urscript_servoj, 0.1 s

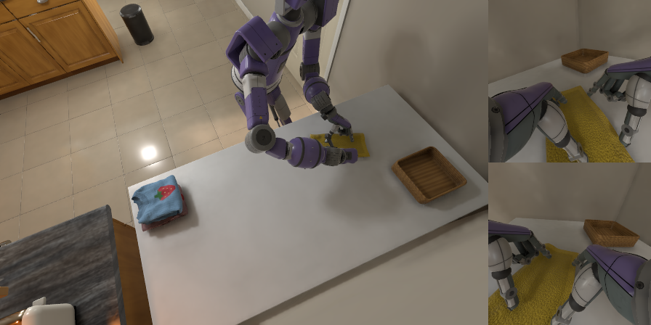R joints 78 48 -84 88 103 -34 -12, 477 -100 834, -28 34 -90, 77 64 0, 72, tips 15 -12 123, 15 106 124, 6 44 74, -10 40 66. L joints 26 1 -47 109 -33 -85 92, 427 -42 836, 29 -33 -90, -77 -64 -1, 72, tips 15 12 123, 15 -106 124, 6 -43 74, -10 -41 66. Torso joints 468. Base. Camera 565 -756 1833, -37 30 -88, 75 66 -9
servoj([1.3541, 0.8363, -1.4673, 1.5304, 1.7957, -0.5986, -0.2049]) # right
rq_move(64) # right
set_thumb([0.015, -0.012, 0.123]) # right
set_index([0.015, 0.106, 0.124]) # right
set_middle([0.006, 0.044, 0.074]) # right
set_ring([-0.010, 0.040, 0.066]) # right
servoj([0.4521, 0.0105, -0.8257, 1.8945, -0.5758, -1.4847, 1.5970]) # left
rq_move(64) # left
set_thumb([0.015, 0.012, 0.123]) # left
set_index([0.015, -0.106, 0.124]) # left
set_middle([0.006, -0.043, 0.074]) # left
set_ring([-0.010, -0.041, 0.066]) # left
set_torso([0.468])
set_base([0.000, 0.000, 0.0000])

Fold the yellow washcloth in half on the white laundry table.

servoj([1.3423, 0.8298, -1.4631, 1.5159, 1.8002, -0.5947, -0.2208]) # right
set_thumb([0.015, -0.013, 0.123]) # right
set_middle([0.006, 0.043, 0.074]) # right
servoj([0.4487, 0.0123, -0.8256, 1.8828, -0.5779, -1.4712, 1.6055]) # left
rq_move(65) # left
set_thumb([0.015, 0.013, 0.123]) # left
set_index([0.015, -0.105, 0.124]) # left
set_middle([0.007, -0.043, 0.074]) # left
set_ring([-0.010, -0.040, 0.065]) # left
